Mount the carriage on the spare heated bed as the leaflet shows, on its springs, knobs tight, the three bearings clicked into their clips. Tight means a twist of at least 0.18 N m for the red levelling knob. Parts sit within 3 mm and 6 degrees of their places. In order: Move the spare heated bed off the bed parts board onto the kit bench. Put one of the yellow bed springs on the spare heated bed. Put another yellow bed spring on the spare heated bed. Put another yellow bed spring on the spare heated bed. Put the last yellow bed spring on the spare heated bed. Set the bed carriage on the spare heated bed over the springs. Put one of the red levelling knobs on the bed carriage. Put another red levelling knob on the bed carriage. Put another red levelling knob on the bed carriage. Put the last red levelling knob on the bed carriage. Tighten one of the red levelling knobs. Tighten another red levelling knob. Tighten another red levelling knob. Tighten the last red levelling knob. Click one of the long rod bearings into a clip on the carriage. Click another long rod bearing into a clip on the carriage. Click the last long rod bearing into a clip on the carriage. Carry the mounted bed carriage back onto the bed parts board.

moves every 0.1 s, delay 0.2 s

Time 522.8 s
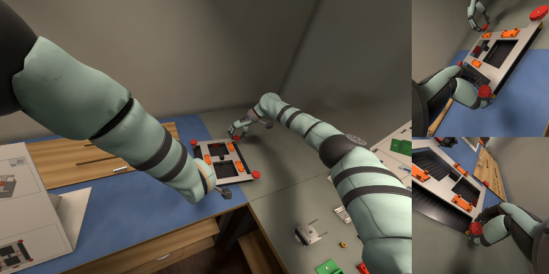C542 R546609374500600500400500508028t513519604i520559606m506559606e591560305 L504609313500600500493500400027t513481605i520441605m505441606e462505274 E488530

R500498499500544500500t502514496 L499499499500544499500m500508497
R499498498501548500500t502515496i499492498m500492498 L498499499500548500500t500485496i499508498m500509497
R499498498501549500500 L498498499500550500500
R500498497500549501500 L499498499500550499500
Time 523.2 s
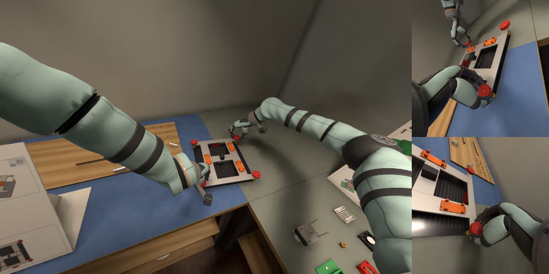C542 R546609374501600500415501553025t512521604i520557605m505558604e601554300 L504609313500600500448500415024t514478604i520441605m505442605e448507278 E488530

R500498498500549501500 L499498499500550499500
R499498499501549500500 L498498499500550500500e500517509
R499498499501549499500 L498499499500550500500
R499497499501550499500 L498499499499550500500
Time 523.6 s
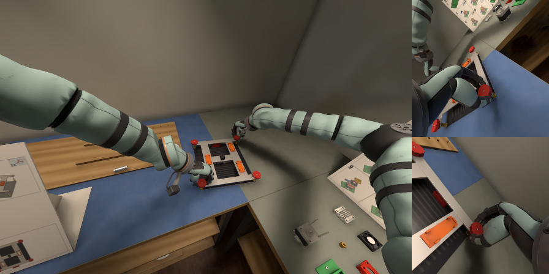C542 R546609374500600499474501597024t512521604i520557605m505558605e603546300 L504609313500600501403500474024t514479604i520441605m505442605e442511279 E488530

R499498499500550499500 L499498499499549500500
R499498499500549499500e457497518 L499499499500549500500
R499497498500548499500 L499499499500548500500
R499497498500541498500 L500498498500540501500e525526506
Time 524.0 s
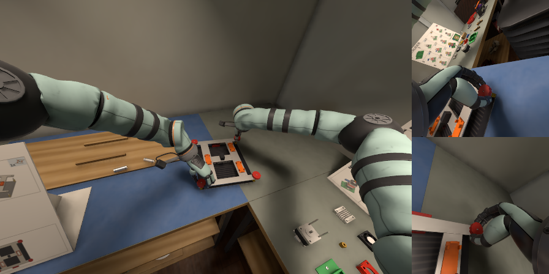C542 R546609374499600500547501588024t512520604i520556605m505558605e591545306 L504609313500600500412500548024t513479604i520441605m505442605e446520284 E488530

R498497499500531498500 L501498498500531501500e517525505
R498497498500518499500t504515496 L500498498500517500500t499486496i499507499m500507498
L500498497500505500500
Rt504512498i499494499m500493498 Lt498488497i499506499m500506498
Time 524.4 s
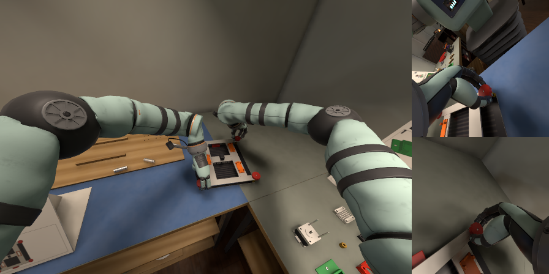C542 R546609374500600500589500546024t511521604i520556605m505558605e576543310 L504609313500600500456500590024t514479604i520441605m505442605e455531286 E488530

Rt503510498i499495499m500495498 Lt498491498i500504499m500505498
hold
Rt502509498 Lt498492498
Lm500504499
